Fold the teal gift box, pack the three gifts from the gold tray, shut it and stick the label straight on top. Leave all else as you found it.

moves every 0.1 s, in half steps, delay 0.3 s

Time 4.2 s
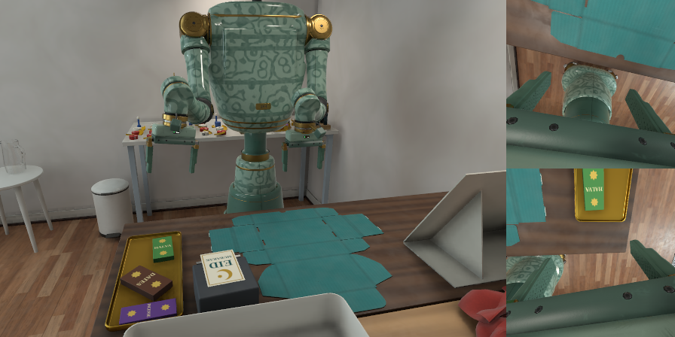C519 R445579469485597482417477448110e454551546 L541595511500600501402500478110e562554578

R614400445462442536500e530490493
R631386454458440537500e530488493
R650372467453436538500e530488493
R669362486447432540500e531488494
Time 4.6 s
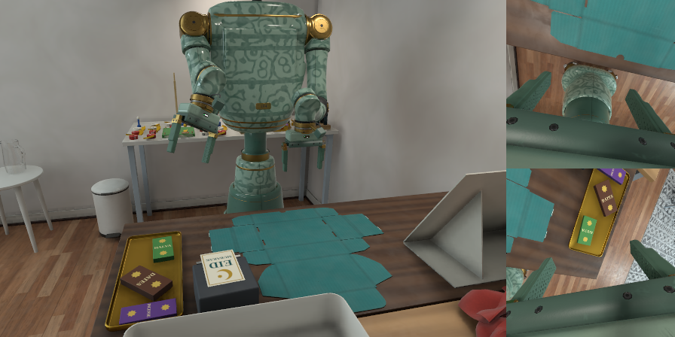C519 R464562456476584452451447431110e460548544 L541595511500600501402500478110e562554578

R687352510440432540500e532488496
R695342536432432543500e528486494
R674332552419438556500e512488489
R616340548407456572500e481492482
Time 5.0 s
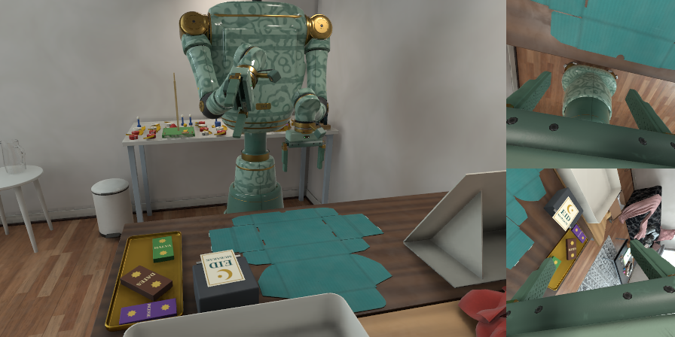C519 R498534451488554417503416445110e467545542 L541595511500600501402500478110e562554578

R556364535398478584500e450498473
R528392531394492592500e429498468
R534424542395496596500e418494467
R555458556398492601500e418488467
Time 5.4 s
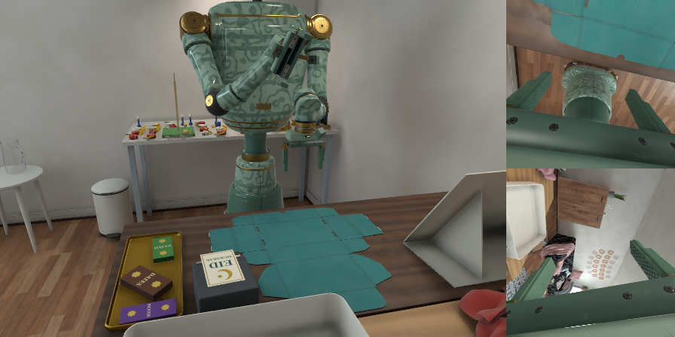C519 R530500461513495401555417512110e465543538 L541595511500600501402500478110e562554578

R574502565407490602500e423482468
R580546563414488605500e429476468
R571588552420488607500e433472470
R555628536427488610500e434468472
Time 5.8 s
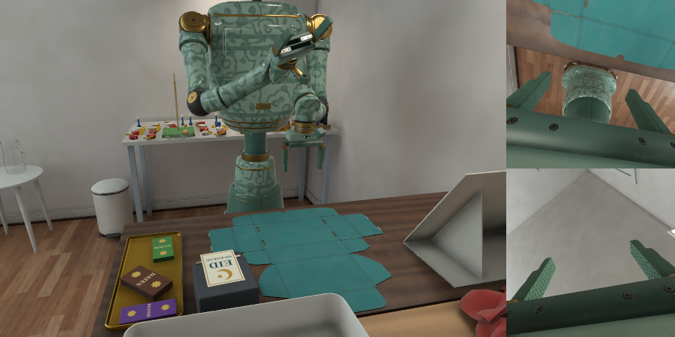C519 R539486471543445428586500552110e450541531 L541595511500600501402500478110e562554578

R530656520434488609500e440462473
R508662504445488604500e450458470
R498648494458486597500e468454467
R498620494472482586500
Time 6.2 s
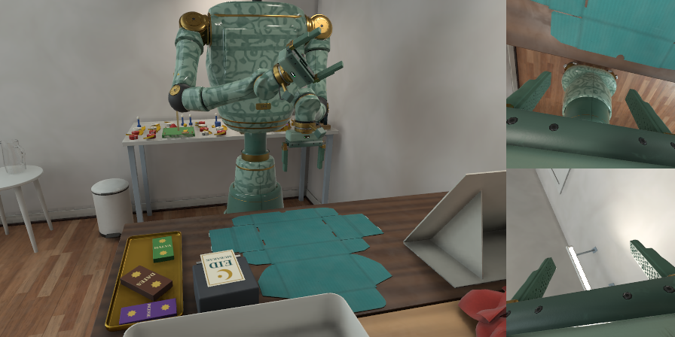C519 R553508482587465464546582533110e437535526 L541595511500600501402500478110e562554578

R499592498483482578500
R496570501488484571500e521448464
R489554498489484566500e528450467
R478544494490486563500e529446468
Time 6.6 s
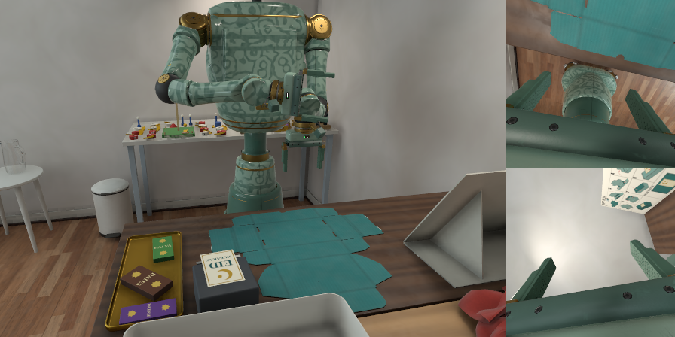C519 R554537482596520479480598506110e434525519 L541595511500600501402500478110e562554578

R468536487488490561500e527446472
R458526481486492558500e525448476
R452516479486494555500e523450480
R449506476487496552500e522452483
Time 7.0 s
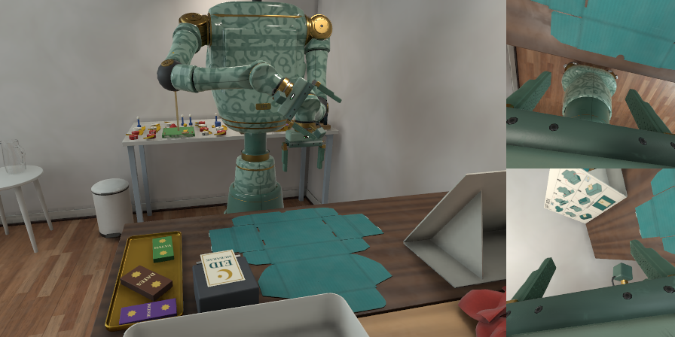C519 R551549481578561485437578492110e440514512 L541595511500600501402500478110e562554578

R447498472486498548500
R450492473487498542500
R451486472487500540500
R454482475488500537500
